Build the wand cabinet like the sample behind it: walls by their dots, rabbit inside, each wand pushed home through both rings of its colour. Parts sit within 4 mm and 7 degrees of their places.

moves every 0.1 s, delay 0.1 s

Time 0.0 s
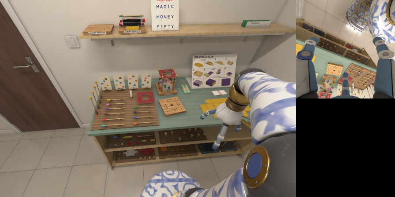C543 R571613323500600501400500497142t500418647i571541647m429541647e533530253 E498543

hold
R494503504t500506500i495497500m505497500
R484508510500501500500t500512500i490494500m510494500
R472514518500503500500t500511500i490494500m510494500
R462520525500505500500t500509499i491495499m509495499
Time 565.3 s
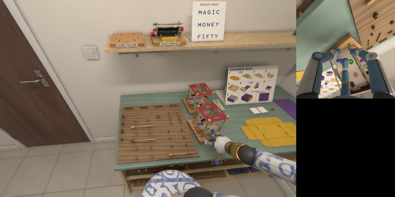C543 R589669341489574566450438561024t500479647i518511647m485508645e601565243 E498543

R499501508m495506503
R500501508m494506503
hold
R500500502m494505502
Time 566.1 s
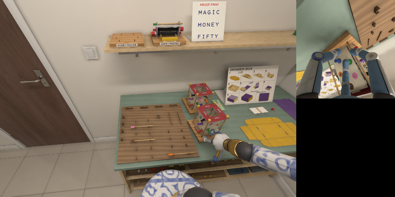C543 R589669344489574566450438561028t500479647i518511647m480512647e602565246 E498543

R500500499t500497500i503502500m494505501
R500500493500500501500t500495500i505502500m492505501
R498500487499501504500i504502500m493505500
R489500488498502512500m495503500
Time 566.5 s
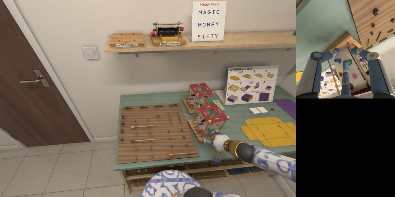C543 R589669341487574566452437562038t500474647i522513647m474516648e601564243 E498543

R476501495496503520500m501499499
R464501502492504525500m504497499e491483534
R456500506489504526500e487479548
R453500510485504524500e483480555
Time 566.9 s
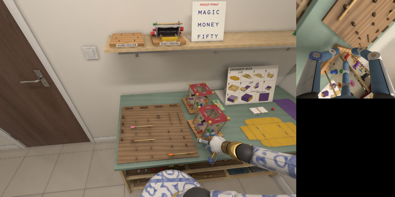C544 R574669341466573560478432570038t500474647i522513647m476514647e598558255 E498543

R452500512482503522500e478482560
R453500513479502519500m501499500
R453500514476503517500
R454500515474503513500
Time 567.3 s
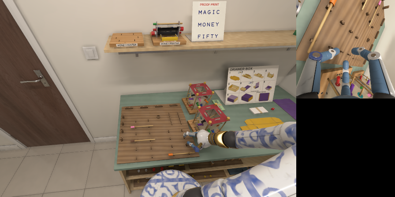C544 R553669346447575540500453588037t500474647i522513647m477513647e586552280 E498543

R453500516472503509500
R452500516470504504500
R453500516470505500500
R453500516470506495500
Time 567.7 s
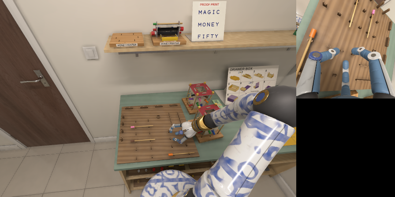C544 R533669352442581509508494599036t500474647i522513647m477513647e568550301 E498543

R452500516471507491500
R451500516473508486500
R450500516475509481500
R450500516480510478500
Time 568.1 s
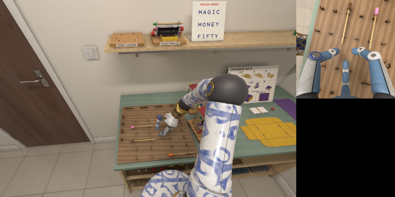C544 R513669358458589480522531592036t500474647i522513647m477513647e543554316 E498543

R449500515484511475500
R450500514488512473500
R449499515493513471500
R448499515498513470500
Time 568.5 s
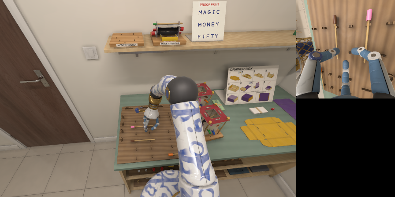C544 R492669365490594467551533579036t500474647i522513647m477513647e516563321 E498543

R449499514503514470500
R452500512508515470500
R458502510512514472500
R474508506511510481500
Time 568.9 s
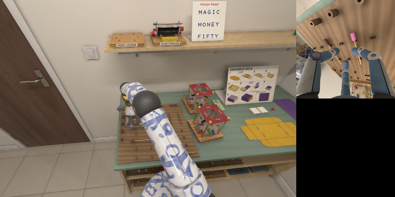C544 R473669370525593474574499567036t500474647i522513647m477513647e491578319 E498543

R489512502508506489500
R498509501
hold
hold
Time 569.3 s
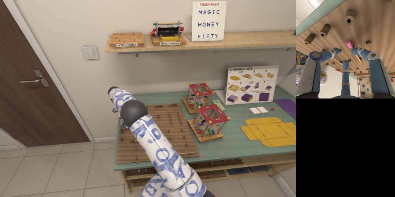C544 R470672371533592479577487563036t500474647i522513647m477513647e486583318 E498543

hold
R500511500
R500522500500501500500
R500521500
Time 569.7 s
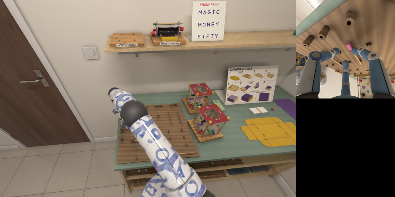C544 R470677371532592479577487562036t500474647i522513647m477513647e485585319 E498543

R500513500
R501507500
hold
hold
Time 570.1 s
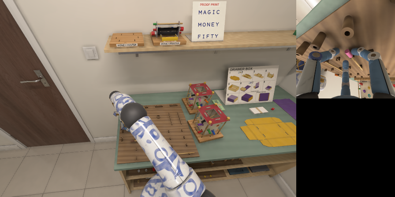C543 R470681371532592479577487562035t500474647i521513646m477513647e485587320 E498543

Ri502501501
Rt500503500i500499501m502498500
Rt500505500i498498501m504497500
Rt500505500m504497500
Rt500505500i497498501m505498500
Rt500505500i501500500m505498500
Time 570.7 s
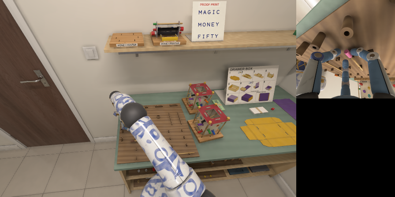C544 R470681371532592479577487562028t500479647i519511646m481511647e485587320 E498543

Rt500505500m505498500
R500500499t500505500m505497500
Rt500505500m505497500
Rt500505500m505497500
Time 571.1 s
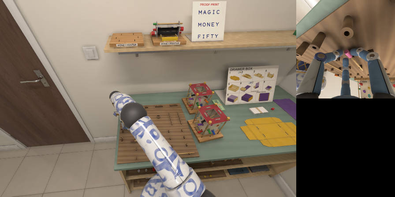C544 R470681371532592479577487562020t500485647i519512646m487508647e485587320 E498543

Rt500505500i501500501m505497500
Rt500505500m505497500
Rt500505500m505497500
Rt500505500m505497500
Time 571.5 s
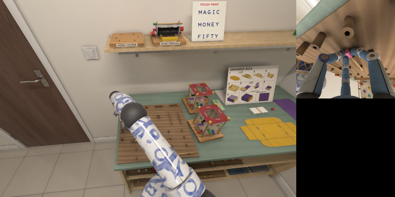C544 R470681371532592479577487562011t500491647i519512646m492505647e485587320 E498543

Rt500501500i499499500m502499499
Rt500500499
Rm501499498
hold
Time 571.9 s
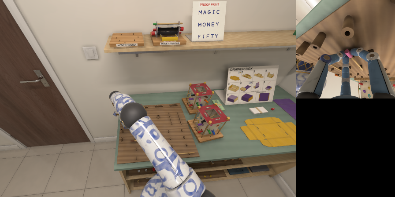C544 R470681371532592479577487562010t500492647i519512646m493504647e485587320 E498543

hold
hold
Rt500504498i496497498m505497497
Rt500507496i491494496m510494494
Rt500510494i487492493m514492491
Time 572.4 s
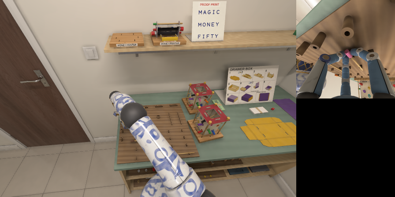C544 R470681371532592479577487562008t500493646i518511646m494504646e485587320 E498543

R500498499i487492494
R502490498500498502500t500509495
R507482495501496504500t500510495i487492494m513492491
R521478488502493508500i486492493m514491490
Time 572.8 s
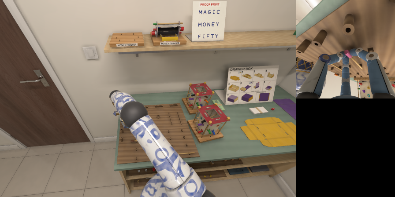C544 R471677370530593480576489564006t500494645i518510646m495503646e486581318 E498543

R535480479503490511500t500511494m515491490
R545481473504487513500i486492493
R548484470504487512500
R550486469504487512500
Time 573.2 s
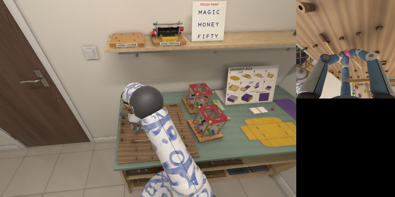C543 R488669360516598491565497576006t500494646i517510646m495503646e501556308 E498543

R552487469505486512500
R552489469506485512500
R551491470506486511500
R550491470507486511500
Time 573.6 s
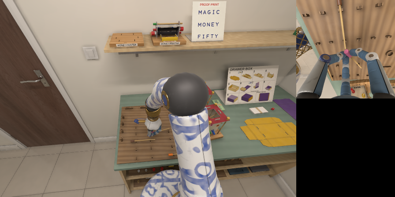C543 R510665348499600502548499588006t500494646i517510646m495503646e522540295 E498543

R551491470508485511500
R551492471509485510500
R552493472510485510500
R553494471510484510500
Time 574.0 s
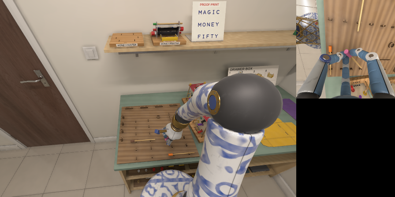C544 R532661336481597514528491596006t500494646i517510646m495503646e539533280 E498543

R552495472511485509500
R551495473512485509500
R551495473512485509500
R553496473513486508500
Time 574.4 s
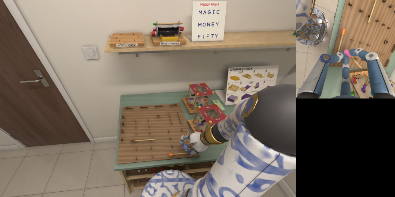C543 R554658324464590525509477597006t500494646i517510646m495503646e549533275 E498543

R554496475513487507500
R555496476513488506500
R555497478514488506500
R553498482514489506500
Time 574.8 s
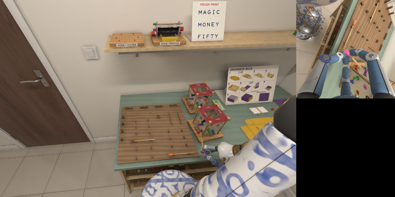C543 R577656314450579535495457590006t500494646i517510646m495503646e567538276 E498543

R548498487513490505500
R533499497510492504500
R517501506507495502500
R506501507503498501500
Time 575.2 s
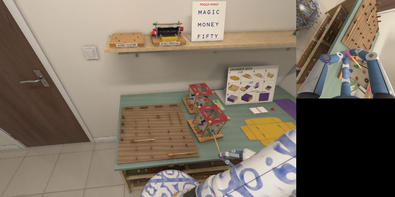C543 R591656312441570540488443582006t500494646i517510646m495503646e581546277 E498543

hold
hold
hold
R501500507
R503499515501500500500
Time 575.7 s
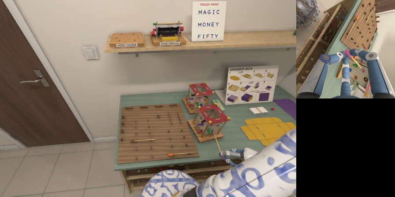C544 R592656313441570540488443581006t500494646i517510646m495503646e582547278 E498543

R503499518
R502499517
R501500512
R501500509
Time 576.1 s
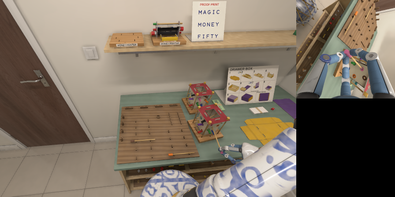C544 R593655320440569540488442581006t500494646i517510646m495503646e582548280 E498543

R501500507
R500500507
R499500507
R499499507
